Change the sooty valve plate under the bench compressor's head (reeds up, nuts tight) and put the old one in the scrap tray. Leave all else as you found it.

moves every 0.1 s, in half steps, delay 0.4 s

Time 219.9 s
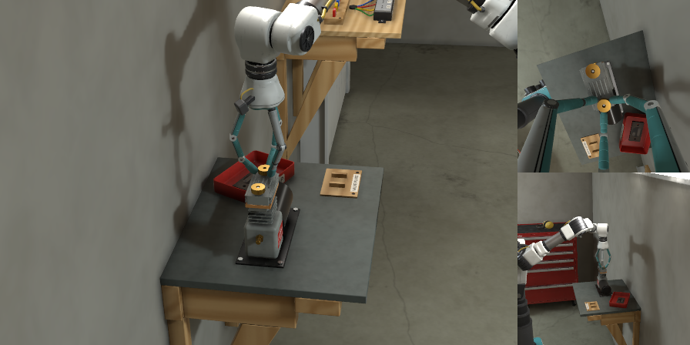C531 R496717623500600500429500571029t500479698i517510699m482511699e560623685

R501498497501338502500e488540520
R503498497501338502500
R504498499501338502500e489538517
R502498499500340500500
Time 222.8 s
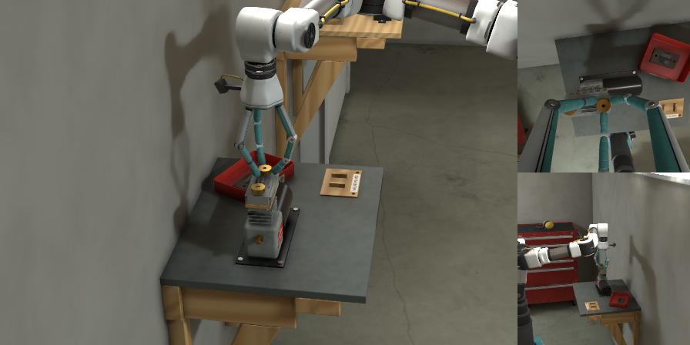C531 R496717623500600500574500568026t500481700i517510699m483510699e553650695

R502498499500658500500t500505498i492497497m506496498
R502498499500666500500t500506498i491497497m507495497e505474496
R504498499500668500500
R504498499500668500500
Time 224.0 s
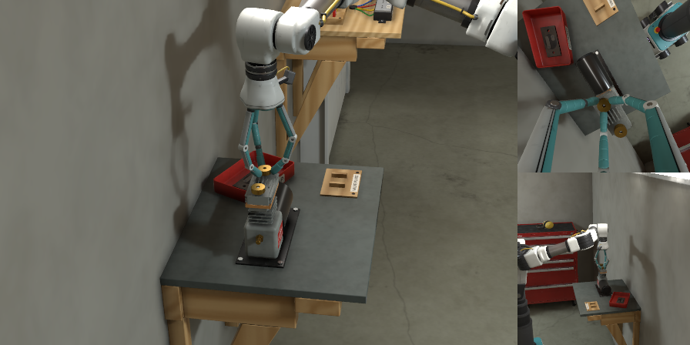C531 R496718623500600500512500401022t500483699i515509699m485509699e555639693

R501498497498668501500t500506499i492497498m507496498
R501496497500668500500e511460479
R503498497500668500500
R501498497500668500500e514458475
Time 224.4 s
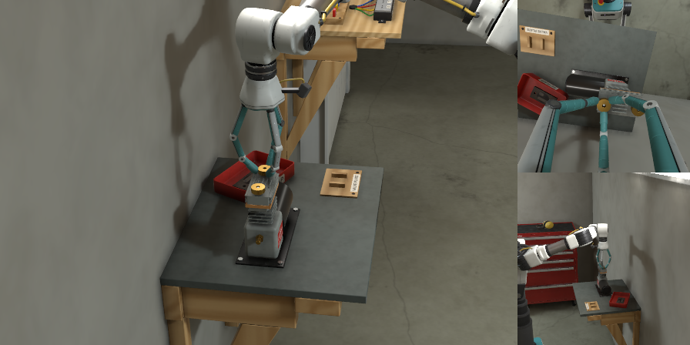C531 R496718623500600500430500429021t500483699i515508699m485509699e556634692

R501498497500668500500
R501498497500668500500t500507498i491496497m508496498
R501498497500668500500e514460469
R501498497500668500500
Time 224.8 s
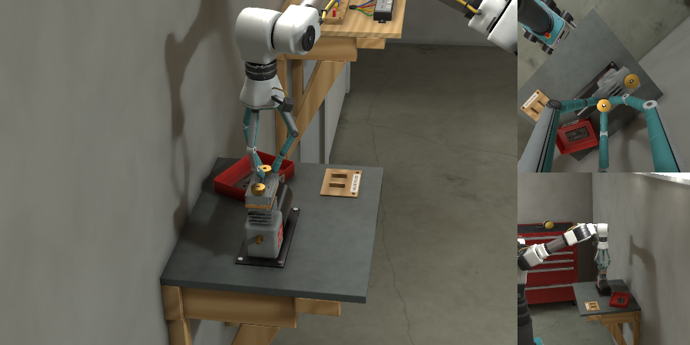C531 R496718623500600500400500510022t500483699i515508699m485509699e558628688

R501498497500660500500e517456461
R501498497500618500500
R502496499501570502500
R502498499t500505498m508495497
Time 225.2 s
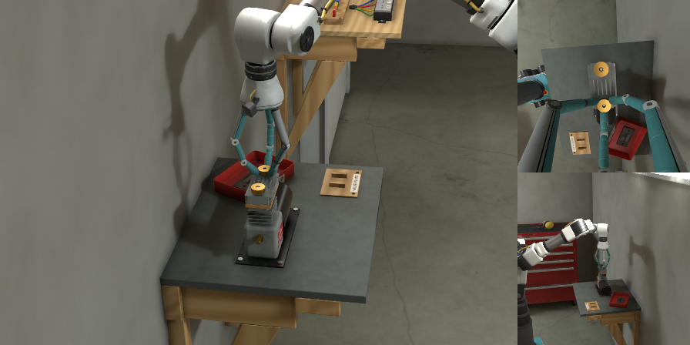C531 R496718623500600500446500584022t500483699i515509699m485509699e561621684

hold
hold
hold
R501496497500496500500t500504499i494497498m506497498
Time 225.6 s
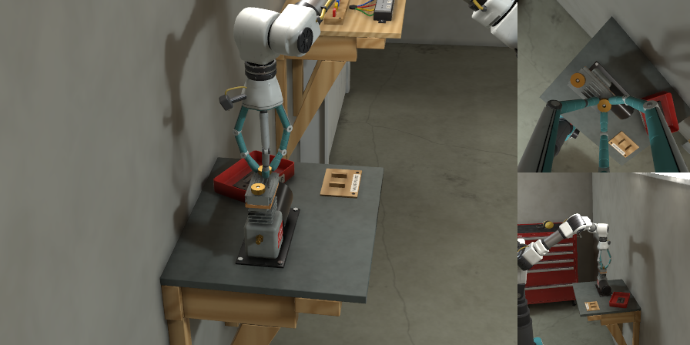C531 R496718623500600500494500600022t500483699i515509699m485509699e563617680

R501494497500488500500t500501499i498499499m502499499
R502494499500468500500t500499500i501500500m499500500
R502494499500442500500t500499500i501501500m499501500
R502496499500406500500t500498500i502501500m499501500e486532525
R502496499500374500500t500497500i502501500m499502500
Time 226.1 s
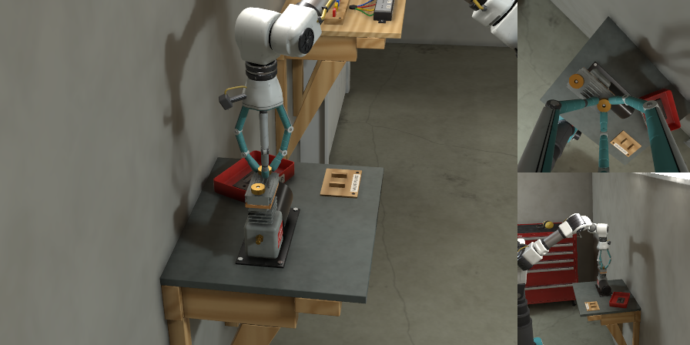C531 R496718623500600500494500600022t500483699i515509699m485509699e563617680

R502500499500354500500i502501500m498502500e482544531
R501498497500344500500t500498500i502501500
R503498497500340500500t500498500i502501500m498501500e483546528
R503498497500340500500
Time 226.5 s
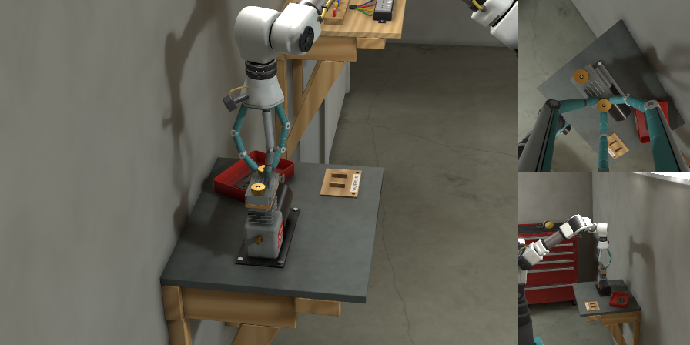C531 R496717623500600500462500593027t500481699i517510699m483510699e561620683

R502498499501340502500t500499501e483546524
R502498499501340502500e487542522
R504498499501338502500
R503496497500338500500e489538515
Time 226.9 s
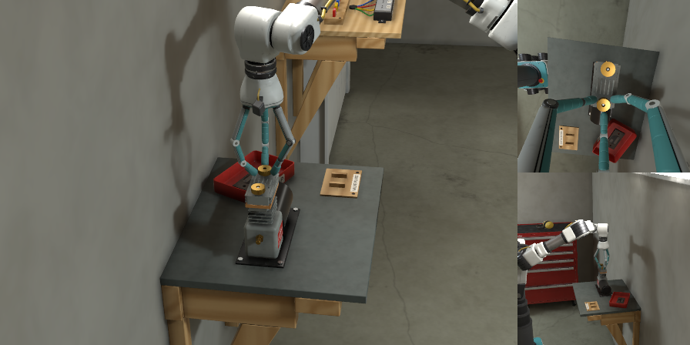C531 R496717623500600500406500535033t500477699i520511699m480512699e559627688

R503498497502338499500
R501498497502340499500e488536507
R502498499501340502500
R502498499500340500500e490532508
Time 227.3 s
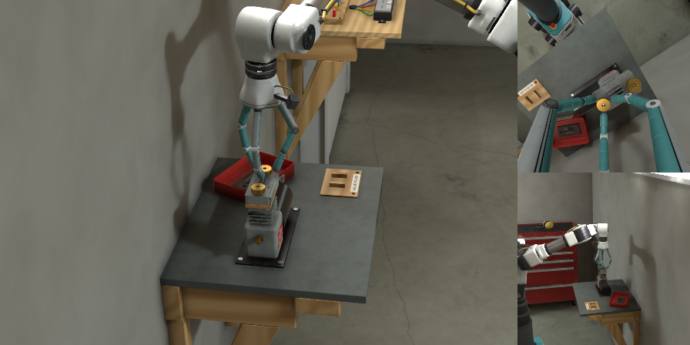C531 R496717623499600500412499452034t500477700i520511699m480512699e557633692

R502498499500338500500
R503498497500338500500e491530506
R503498497501338502500
R501498497501338502500e492528507
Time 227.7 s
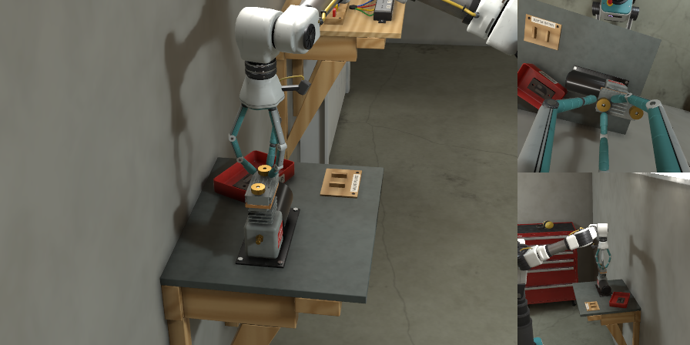C531 R496717623500600500479500402034t500477700i520511699m480512699e555638693

R502498499501338502500
R502498499501340502500e493528505
R503498497502340499500
R502498499500340500500e494522500
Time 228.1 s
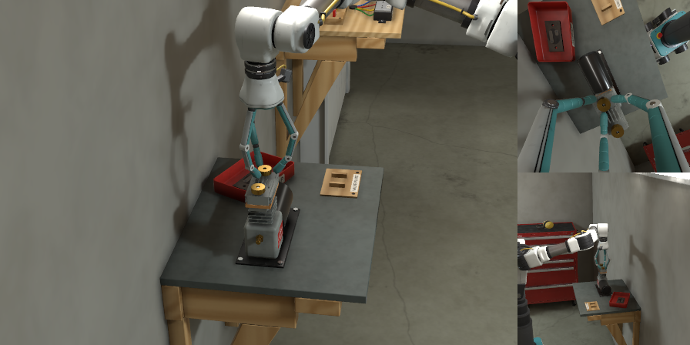C531 R496717623500600500561500420034t500477700i520511699m480512699e554643694

R503498497500338500500
R501498497500346500500
R502496499501386502500
R502498499
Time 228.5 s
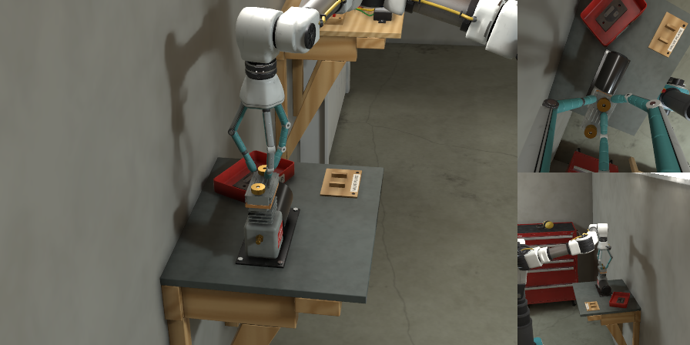C531 R496717623500600500600500494034t500477700i520511699m480512699e553647695

R501496497501472502500
R504498499
hold
hold
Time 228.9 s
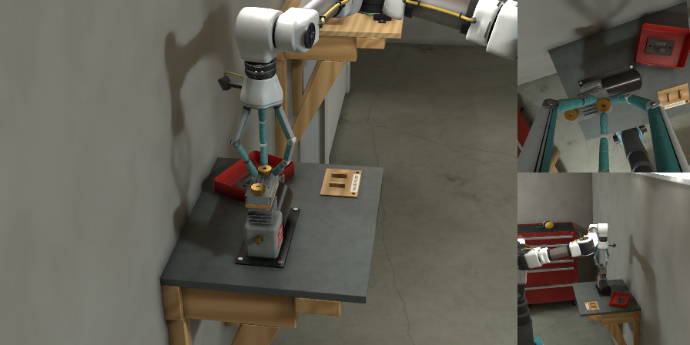C531 R496717623500600500577500564034t500477700i520511699m480512699e553650695

R501498497500504500500t500503500i498499500m502499500e499498498
R501500497500506500500t500506500i496498500m504497500e499498498
R501500497500508500500e499498498
R503500497500516500500t500503500i496498500m504498500e500500500
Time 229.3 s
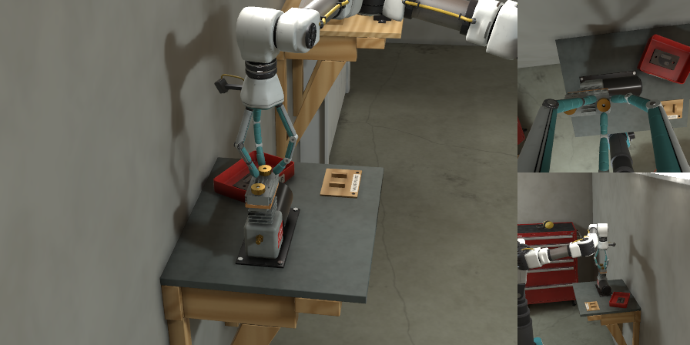C531 R496717623500600500572500569034t500477700i520511699m480512699e553650695

R504498499500556500500t500504499i496498499m504498499
R504500499500602500500t500508497i492495497m508495497e501490497
R504498499500640500500i492496497
R503498497500658500500t500509497i490497497m508493497e505476496
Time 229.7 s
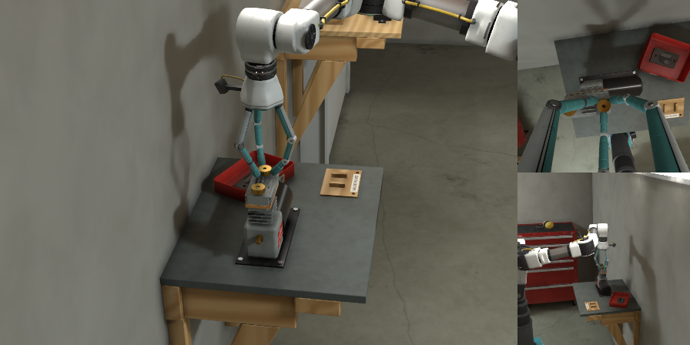C531 R495718623500600500575500566025t500482700i516509699m484510699e553649695

R503498497500666500500t500508498
R503498497500668500500t500509498i490497497m508492497e504474494
R503498497500668500500t500508498m507493497
R503498497500668500500i490498498e506474493
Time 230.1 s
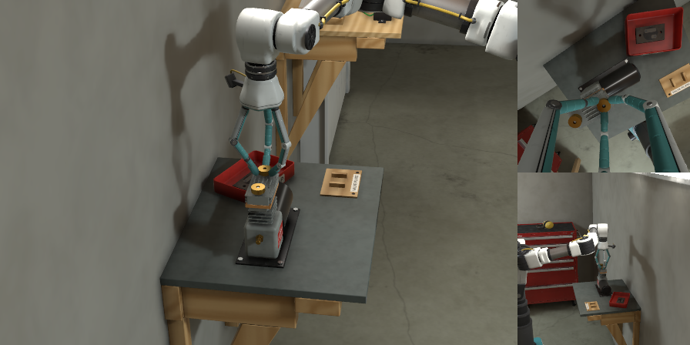C531 R496718623500600500599500512021t500483699i515507699m486510699e553647695

R501498497500668500500
R501498497500668500500i490498497m507493497e508472493
R501498497500668500500
R501498497500668500500e506470489
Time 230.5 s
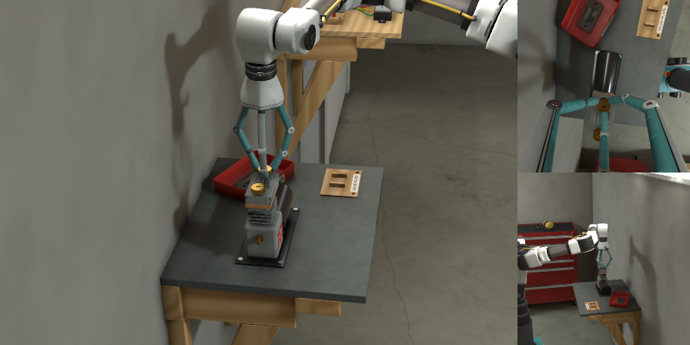C531 R496718623500600500571500430021t500483699i515507699m485509699e554643694

R501498497500668500500t500509498i489497497m509491497
R501498497500668500500t500510497i487496496m510491496e508468488
R501498497500668500500t500512496i486495495m512490495
R501498497500668500500t500507498i491498498m508493497e509466484
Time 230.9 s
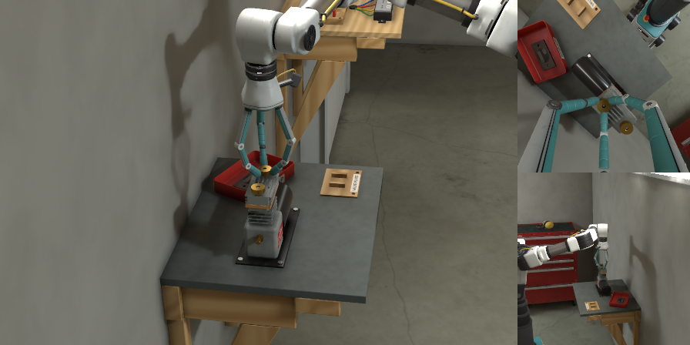C531 R496718623500600500490500401021t500483699i515508699m485509699e555639693

R501498497500668500500t500508498i490497497m509492497
R501498497501668502500t500510497i488496496m510491496e512462482
R502498499501668502500m511490496
R502498499500668500500m511491496e513460478
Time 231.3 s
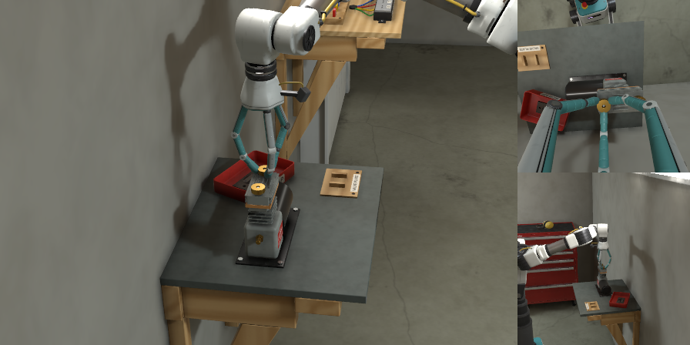C531 R496718623500600500416500446021t500484699i514508699m485509699e556633691

R502498499500668500500i488496496m512491496
R502498499500668500500t500509497i489497497m510492496e515456468
R502498499500668500500t500507498i492498498m508493497
R502498499500660500500i491497497m508492497e516458464
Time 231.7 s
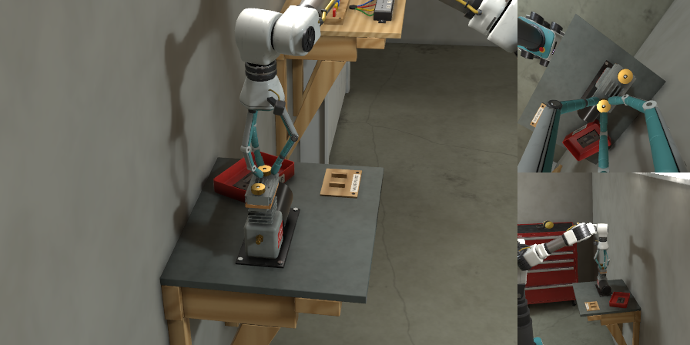C531 R496718623500600500405500532021t500484699i514508699m485509699e558627688

R502498499500620500500t500508498i490497497m509492497
Rt500507498m508492497
Rt500508498i489497497m509491497
Rt500509497i486496496m508491496
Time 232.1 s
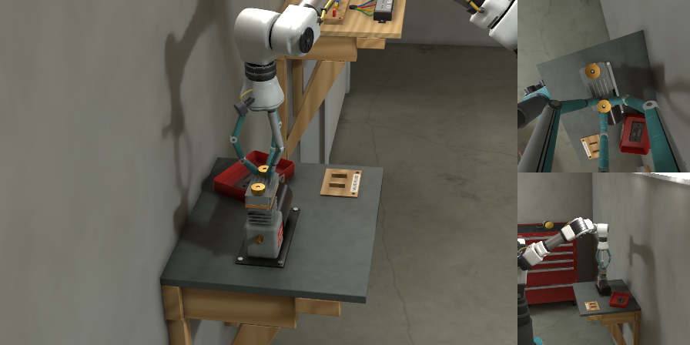C531 R495718623500600500465500594021t500484699i514508699m485509699e561620683

Rt500510497m508490496
Ri486497496
Rt500507498i489498497m505493498
R500494500501498502500t500502499i496499499m502498499
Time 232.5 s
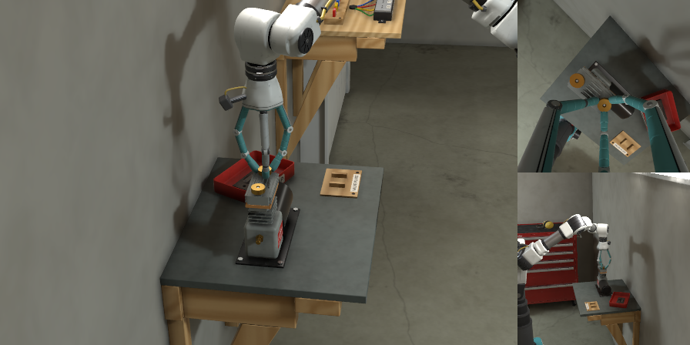C531 R496718623500600500494500600021t500483699i516508699m486509699e562618681

R499492498501490502500t500499500i501500500m499500500
R499492498501468502500t500499500i501501500m499501500
R501494497500442500500t500498500i501502500m498501500
R502496499500406500500t500498500i502502500e488530524
R504498499500376500500t500496500i503502500m497502500
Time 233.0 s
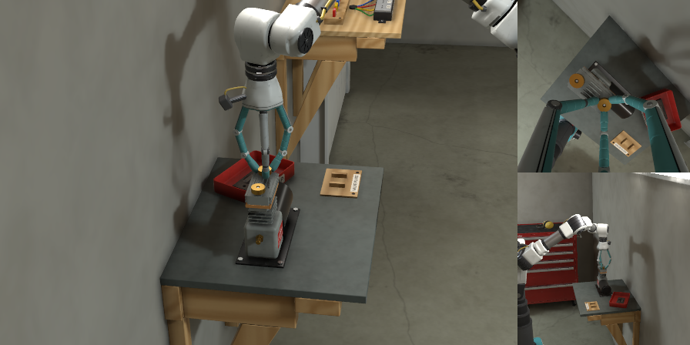C531 R496718623500600500494500600023t500483699i517508699m486509699e562618681

R501498497500354500500i502501500m498502500e484544530
R503498497500344500500m498501500
R502498499500340500500m499500500e484544526
R504498499500338500500i500501500m499500500
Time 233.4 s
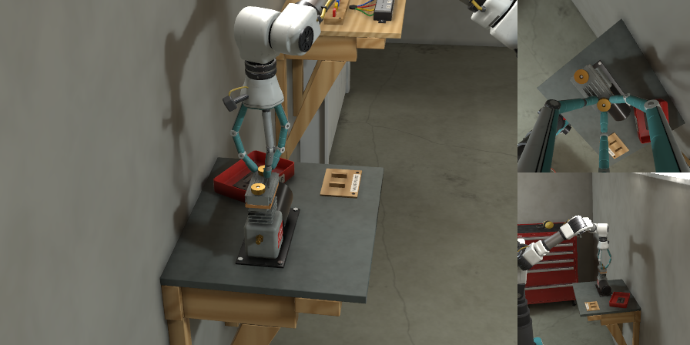C531 R496717623500600500462500593028t500480699i519510699m483510699e561621684

R504498499500338500500m499500500
R503498497501338502500e486542520
R501498497500340500500m499500500
R501498497500340500500e488538513
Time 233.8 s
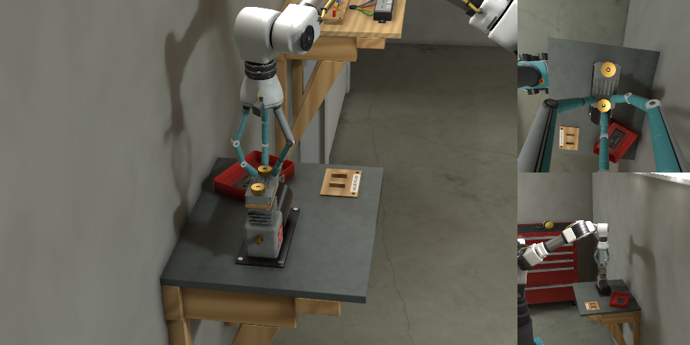C531 R495717623500600500406500535033t500477700i520511699m481512699e558628688

R501498497500340500500
R501498497500338500500e491532510
R502498499501338502500
R504498499501338502500
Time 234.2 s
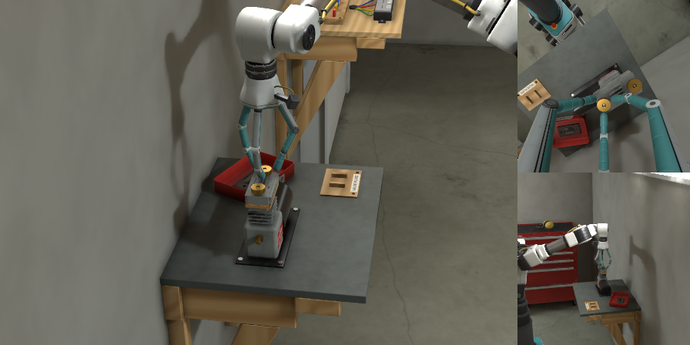C531 R496717623500600500412500452033t500477700i520512699m480512699e556634691

R504498499501340502500e490532508
R501498497500340500500
R501496497500340500500e491526504
R501498497500338500500
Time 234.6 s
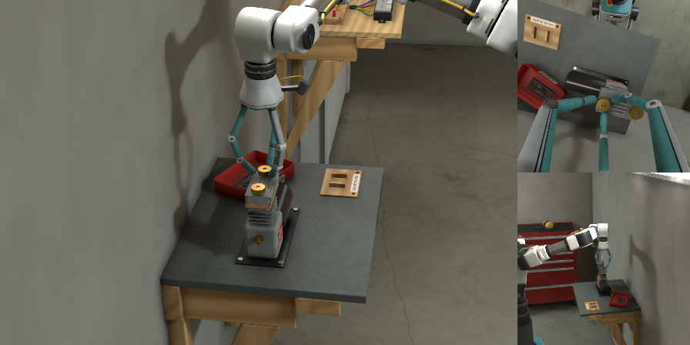C531 R495717623500600500479500402034t500477700i520512699m480512699e555639693

R502496499501338502500e493528505
R504498499501338502500
R502498499501338502500e495522504
R504498499500338500500
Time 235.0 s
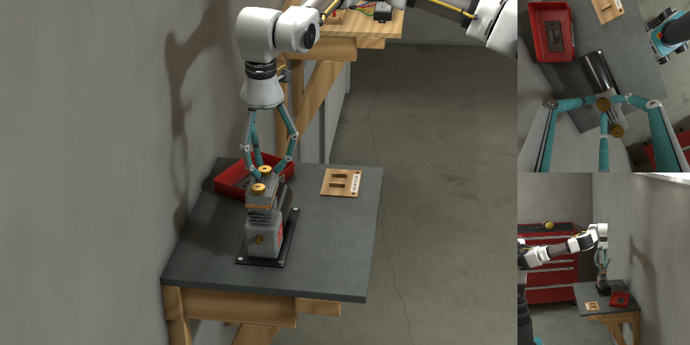C531 R496717623500600500560500420034t500477700i520512699m480512699e554643694

R503498497500340500500
R501498497500348500500e493524498
R501498497501388502500
R501498497501432502500
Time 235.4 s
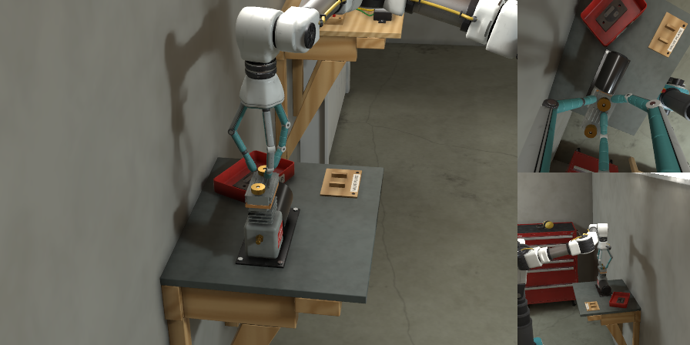C531 R496717623500600500600500494034t500477700i520512699m480512699e553647695

hold
hold
hold
hold
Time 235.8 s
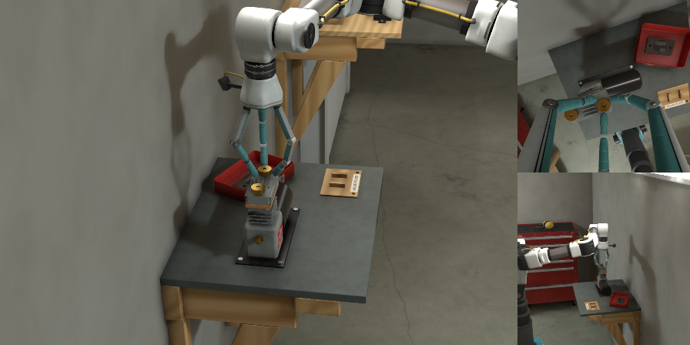C531 R495717623500600500577500564034t500477700i520512699m480512699e553650695

R504498499500504500500t500503500i498499500m502499500
R504500499500506500500t500505500i496498500m504498500
R504502499500510500500t500505500i496498500m504498500
R504502499500518500500t500503500i496498500m504498500
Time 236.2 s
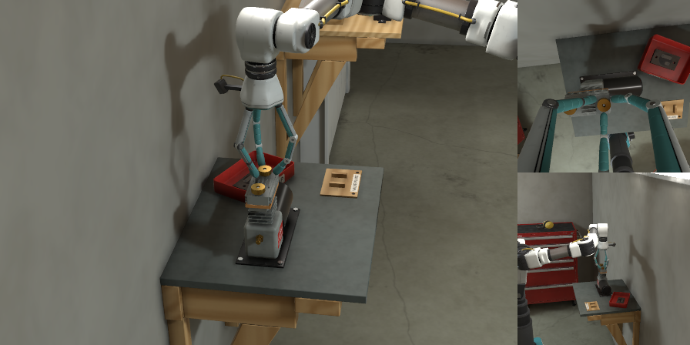C531 R495717623500600500572500570034t500477700i520512699m480512699e553650695

R502500499500556500500t500504499i496497499m504497499e499496498
R501500497500602500500t500508498i491495497m508495497
R501498497500640500500e503482497
R503498497500658500500t500508497i490496497m508494497
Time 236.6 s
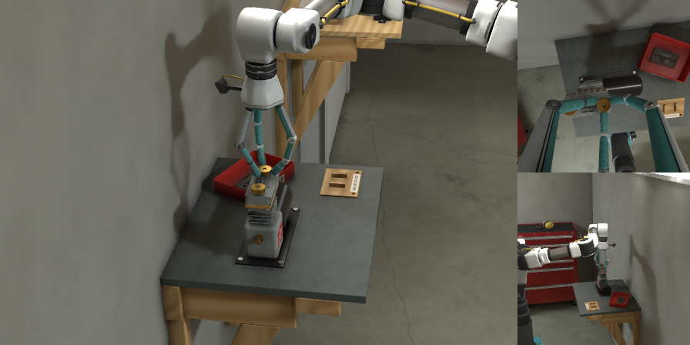C531 R496718623500600500575500566025t500482700i516510700m484510699e553650695

R504498499500664500500i490495497m507493497e505476496
R503498497500668500500t500507498
R501498497500668500500e503474492
R501498497500668500500
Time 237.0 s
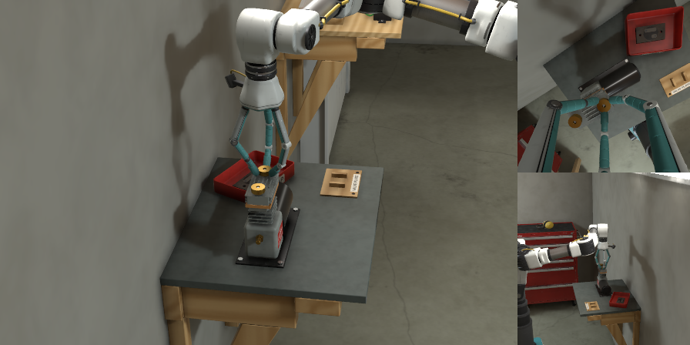C531 R496718623500600500599500511022t500484699i515509699m486510699e553648695

R501498497500668500500
R502498499500668500500e505472491
R502498499500668500500
R501498497500668500500e510468492
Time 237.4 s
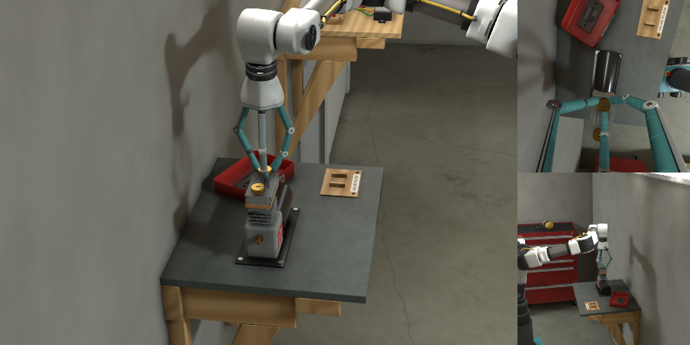C531 R496718623500600500571500430021t500483699i515509699m486510699e554644694

R501498497500668500500m507492498
R501498497500668500500e508468486
R502498499500668500500
R502498499500668500500e510466487
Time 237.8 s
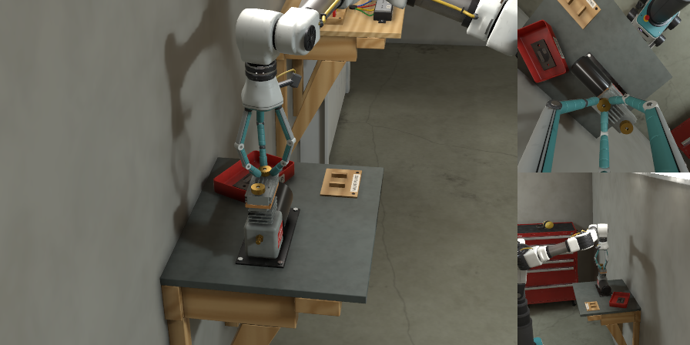C531 R496718623500600500490500401021t500483699i515509699m486510699e555639693

R504498499500668500500
R502498499500668500500i490498497m506492497e510464481
R501498497500668500500i488501497
R502498499500668500500t500506498i491502498m505493497e513460478
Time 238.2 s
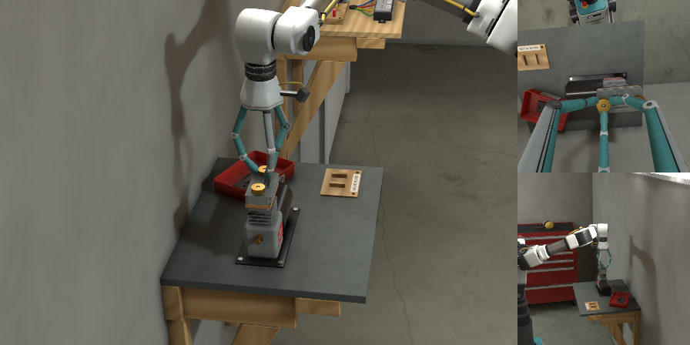C531 R496718623500600500416500446022t500483699i516508699m486509699e556634691

R502498499500670500500t500505498m506494497
R503498501500670500500t500507498i491499498m509493497e517454472
R502498499501668502500t500509497i487497496m512492495
R504498499501660502500t500510497i486496495m514491495
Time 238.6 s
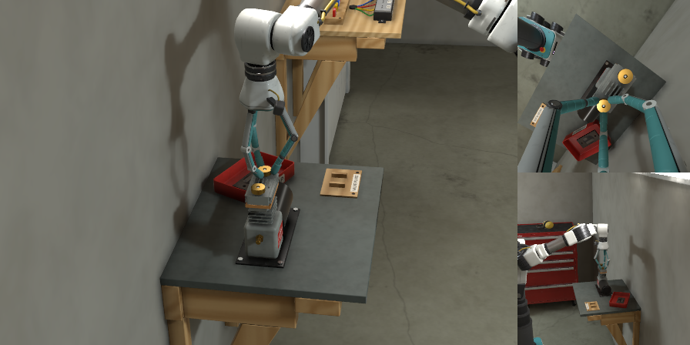C531 R496718623500600500405500531021t500484699i515508699m484508699e558628688

R504498499500618500500i485497495
R504496500500570500500m513490495
Rt500508498i485499496m511490496
Rt500510497i482499495m510488495
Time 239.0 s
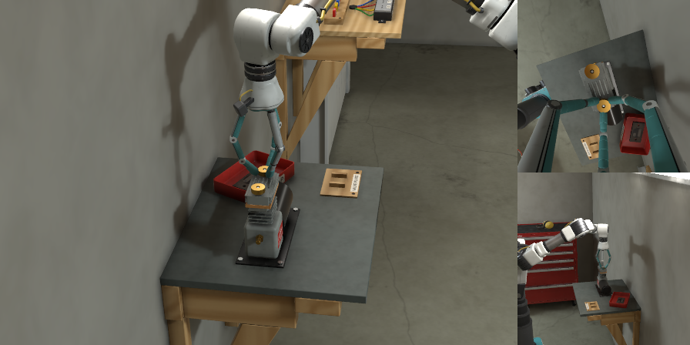C531 R495718623500600500465500594021t500484699i515507699m485509699e561621684

R499498498
Ri484494495m507488496
Rt500508497i488495496m505491497
R499494498500496500500t500503499i496498499m502497499
